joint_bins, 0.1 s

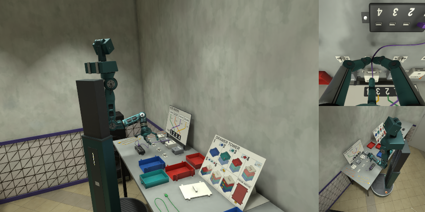R joints 37 -10 115 -35 -104 -68, 264 -213 85, 25 -16 -96, 87 47 15, 43, tips 0 -11 153, 9 5 152, -58 34 152. Torso joints 792. Base. Camera -1131 -1317 825, 80 56 -23, 56 -82 -6

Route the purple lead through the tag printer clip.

129 132 122 127 124 125 73 128 128 128 128 128 128 128 128 128 128 128 128 128
